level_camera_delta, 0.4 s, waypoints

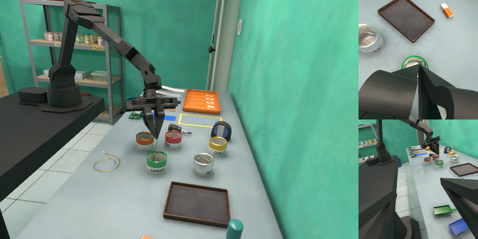R -303 186 158, 24 29 93, 97 -9 -22, 66. L -45 302 566, 21 80 -56, -94 0 -35, 1. Camera 407, 3 40 91, 100 -7 0

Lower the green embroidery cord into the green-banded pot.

R500500500500500500500 L505512496500501500499
